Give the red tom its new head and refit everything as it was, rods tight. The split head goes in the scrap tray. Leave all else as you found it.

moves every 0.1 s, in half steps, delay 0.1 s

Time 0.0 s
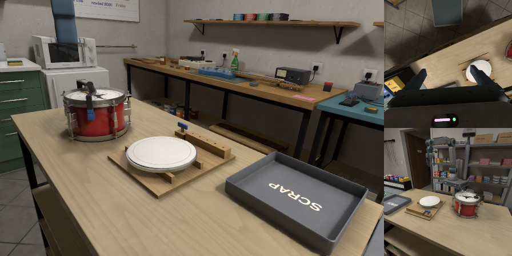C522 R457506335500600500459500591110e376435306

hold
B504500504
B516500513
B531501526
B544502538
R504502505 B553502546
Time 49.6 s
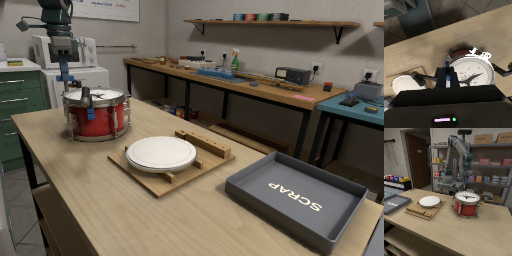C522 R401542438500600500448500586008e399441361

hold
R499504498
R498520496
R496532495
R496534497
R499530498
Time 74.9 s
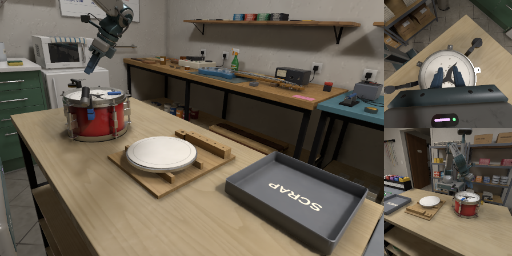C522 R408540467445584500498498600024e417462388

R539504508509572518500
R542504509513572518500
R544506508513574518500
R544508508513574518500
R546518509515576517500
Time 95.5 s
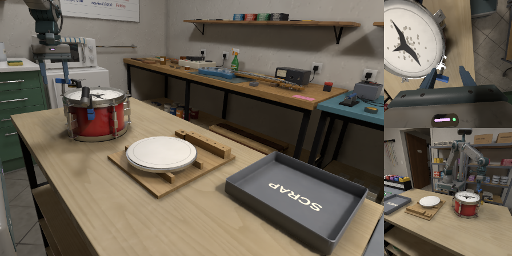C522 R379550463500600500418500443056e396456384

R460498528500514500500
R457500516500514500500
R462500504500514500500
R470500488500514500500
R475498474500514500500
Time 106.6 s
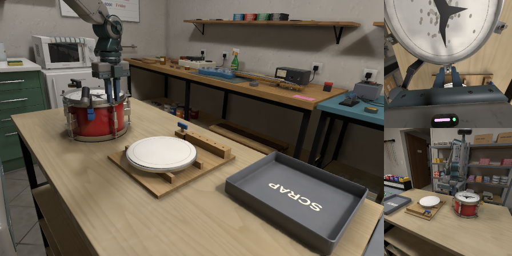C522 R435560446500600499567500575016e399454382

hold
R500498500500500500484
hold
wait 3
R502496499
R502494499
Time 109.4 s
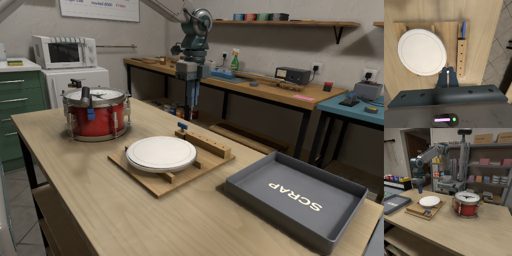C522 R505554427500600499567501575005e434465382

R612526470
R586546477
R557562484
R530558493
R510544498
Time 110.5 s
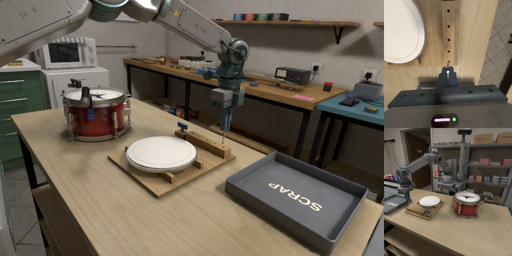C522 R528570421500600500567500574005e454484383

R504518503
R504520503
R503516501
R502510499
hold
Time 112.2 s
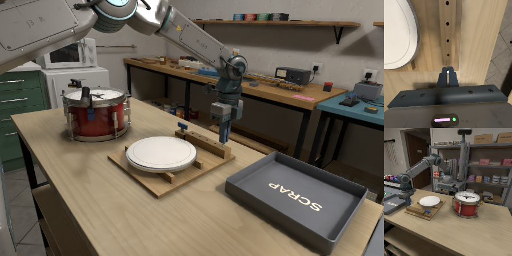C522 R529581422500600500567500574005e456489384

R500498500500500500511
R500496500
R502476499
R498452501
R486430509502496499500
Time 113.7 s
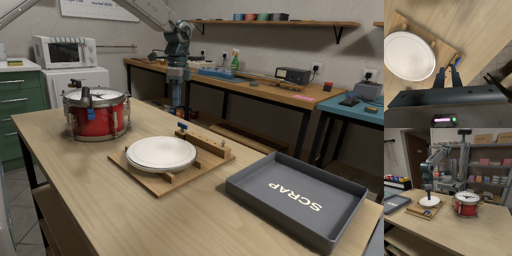C522 R485560450501600500513500599016e430470389

R389486574501456502500
R389486574500456500500
R388488573500456500500e451514527
R395488569500458500500
R405488562500462500500
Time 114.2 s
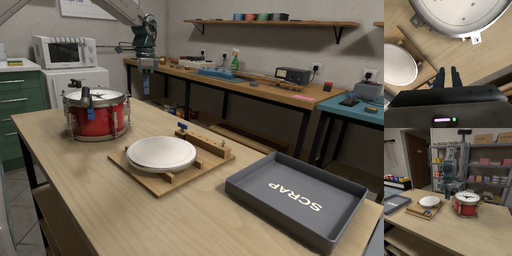C522 R455556470500600500471500596016e418471395

R427490547500470500500
R449494533500480500500
R475498516501490502500
hold
hold
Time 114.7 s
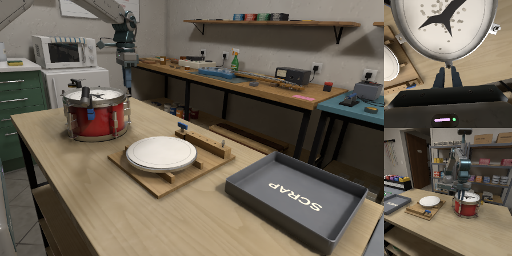C522 R438554481500600500449500586016e411475400

hold
hold
R499512503500498500500
R498522505500496500500
R499526503500496500500
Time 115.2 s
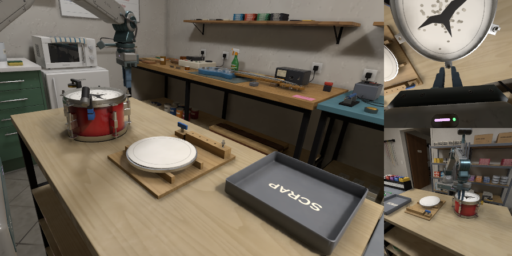C522 R438555481500600500448500586016e411476400

R500522500
R502512499
R500504500
hold
hold
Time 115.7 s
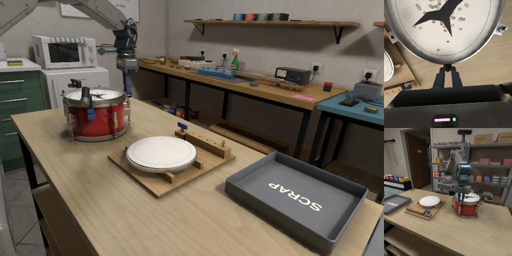C522 R438560482500600500447500585016e412478401

R500500500500500500484
hold
hold
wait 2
R500496500
R500492500
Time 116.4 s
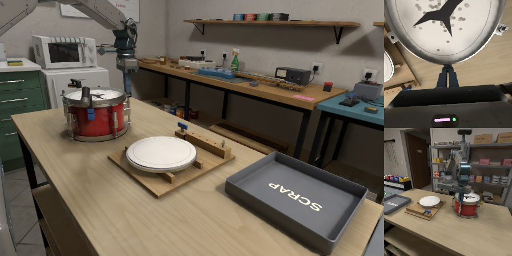C522 R438560482500600500447500585005e412478401

hold
hold
hold
R500480500
R502456499
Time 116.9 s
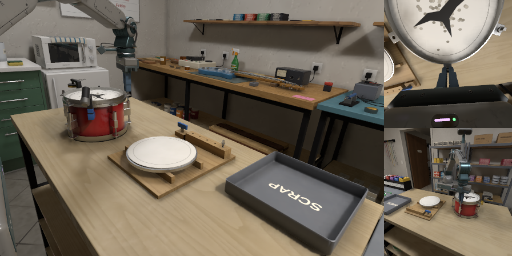C522 R438559482500600500447500585005e412477401

R506436495
R516432488
R547452469
R578480450
R599502438
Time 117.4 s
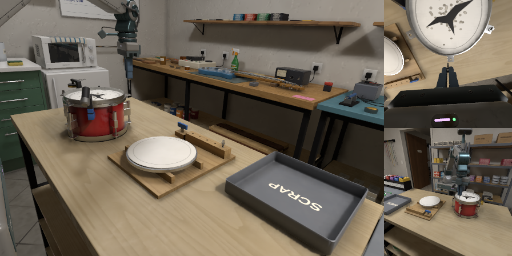C522 R442545479500600500447500585005e413472397

R605514433
R605520431
R605522431
R604520434
R604520434
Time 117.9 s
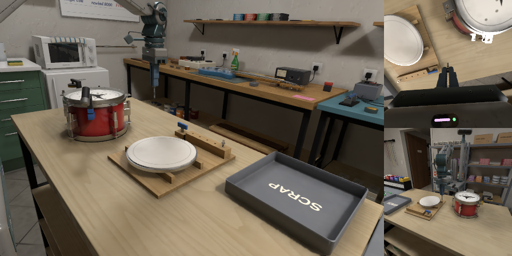C522 R470548461500600501447499585005e426467389

R605522433497500499500
R605520433
R605520433
R603522432
R603522432
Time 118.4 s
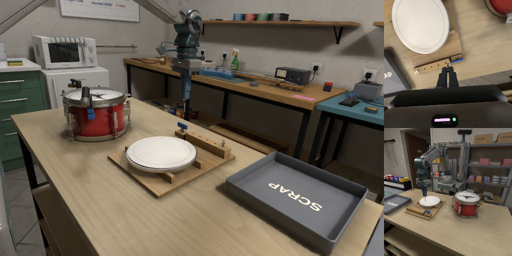C522 R498554444500600500447500585005e440470383

R600526435
R580544449
R554562466
R527560483
R510546493
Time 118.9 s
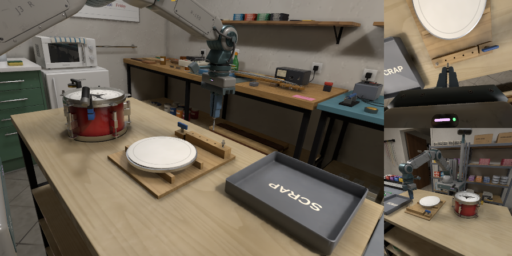C522 R521565429500600500447500585005e455480378

R501524497
R498508501
hold
hold
R500508500
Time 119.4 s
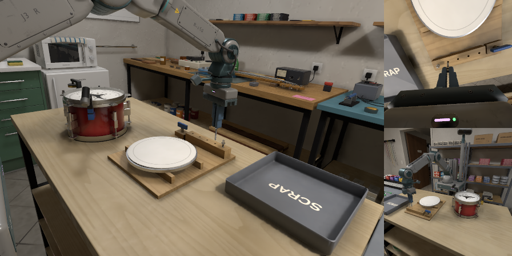C522 R523571428500600500447500585005e456482379

R500518500499500503500
R500520500
R502516499
hold
hold
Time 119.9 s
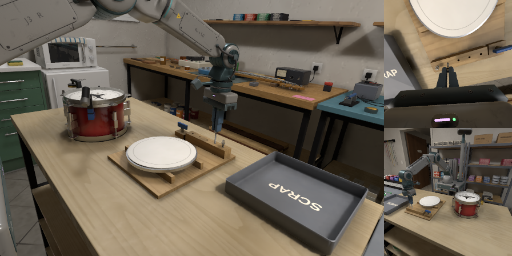C522 R523574428499600499447500585005e457484380

R500500500
hold
R500502500
R498512501
R498524501
R500528500
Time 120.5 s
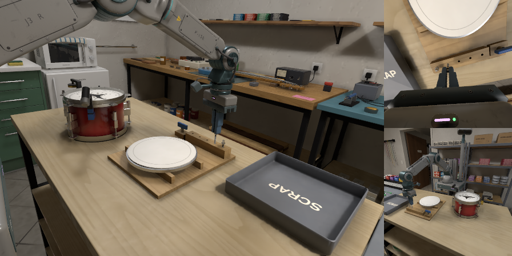C522 R522577428499600499447500585005e458485380

R500526500
R500516500
hold
hold
hold
R500500500500500500515
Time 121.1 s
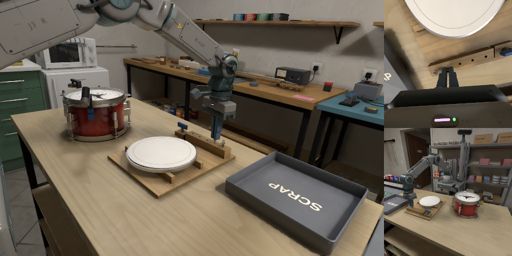C522 R523581428499600499447500585005e458487381

R500500500500500500511
hold
hold
R499486498
R499464498
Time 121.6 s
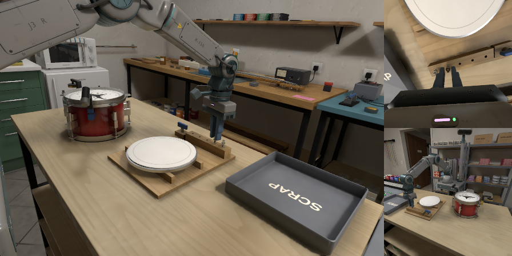C522 R523581428499600499447500585016e458487381

R480444500500496500500
R447434505500492500500e452434496
R411434509500488500500
R388444511500484500500
R377454511500484500500
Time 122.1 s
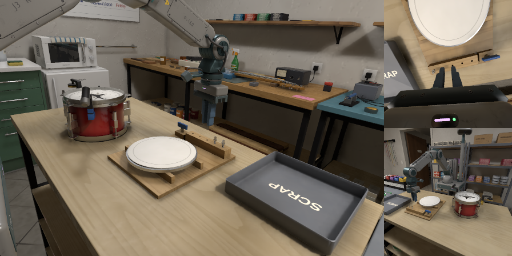C522 R512567429499600500442500582016e449474379

R374458510500482500500
R374458510500482500500
R374458510500482500500
R374458510498482501500
R374458510499482503500
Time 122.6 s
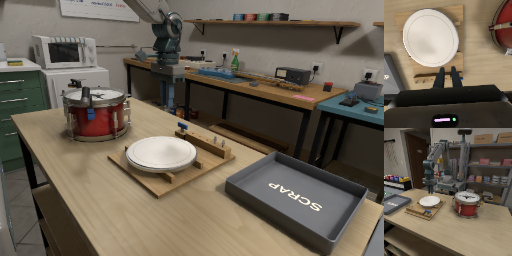C522 R478556432500600500430500571016e428454373

R374458510501484502500
R374456510500484500500
R373456511500482500500
R374458513498482501500
R373458511498482501500
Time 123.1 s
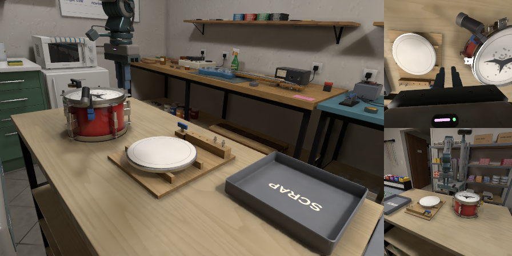C522 R444544434500600500419500559016e411444364

R374458510500482500500
R374458510501482502500
R374460510501482502500
R394486510500486500500
R426532506500490500500
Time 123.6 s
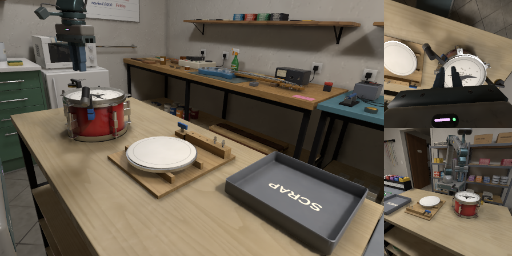C522 R410533437500600500410500544016e400439357

R460570504499494503500
R486586502
R498580501
R502564499
R502540499
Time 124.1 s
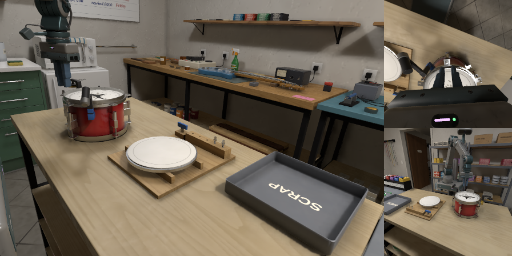C522 R399549438500600500408500540016e399443364

R500516500
R499502498
hold
hold
R504512498500502500500
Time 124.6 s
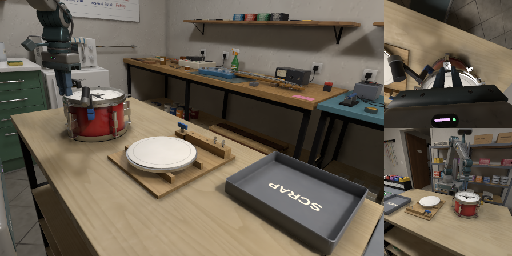C522 R399554438500600500408500540016e399444366

R505524497500504500500
R504528498
R502524499
hold
R500504500
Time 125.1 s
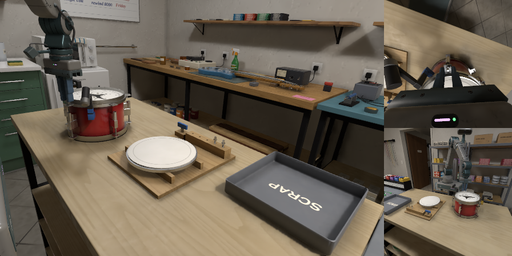C522 R400559437500600500409500541016e399445369

hold
hold
R500500500500500500484
hold
hold
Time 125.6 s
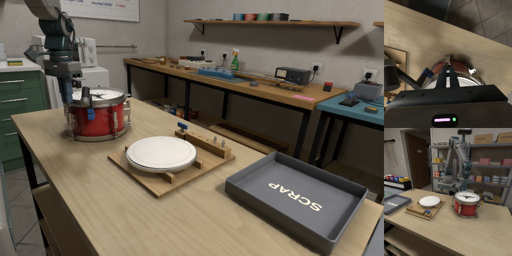C522 R400560437500600500409500541005e399445369

hold
R501498497
R502496499
R500494500
R500494500
hold
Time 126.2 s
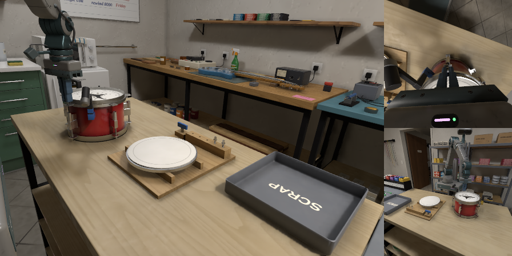C522 R400559437500600500409500541005e399445369

hold
hold
R500480500
R500456500
R499438498
R499432498
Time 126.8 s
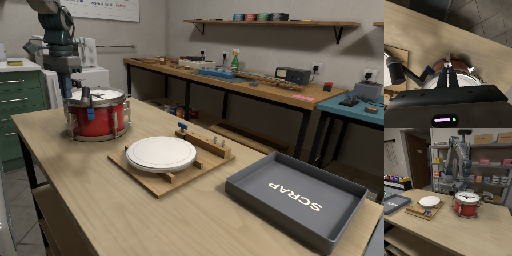C522 R400554437500600500409500541005e399444366

R502426499
R511426499
R541442498
R576464497
R605492497
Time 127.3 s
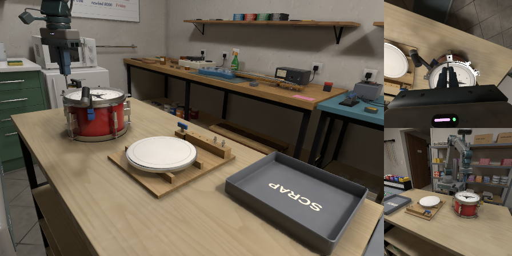C522 R403536437500600500409500541005e399440358

R620514497
R624524497
R624524497
R624522495
R624522495
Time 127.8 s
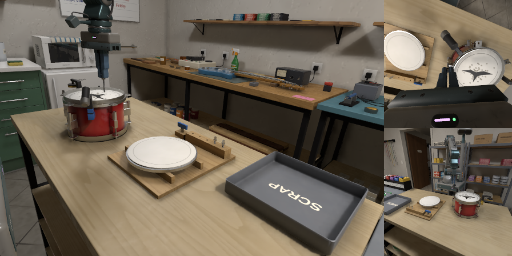C522 R434538437499600500409499541005e409442361

R626524496e546528531
R626524496499500498500
R624524495
R624524495
R624524495
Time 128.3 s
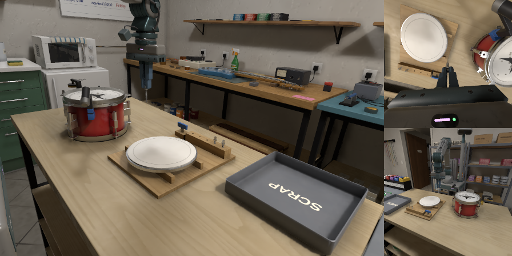C522 R468545436499600499409500541005e423450370

R624522495
R624522497
R622526496
R611534496
R596546497
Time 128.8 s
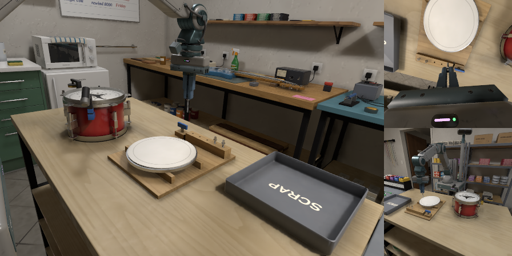C522 R502551435499600500409500541005e443466376

R564564499
R529576500
R507566501
R500548500
R500526500
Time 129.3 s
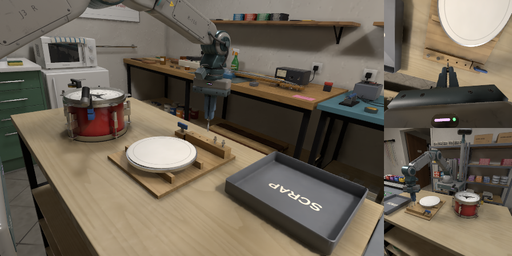C522 R516568434500600500409500541005e454480380

hold
hold
hold
R499508498
R499518498
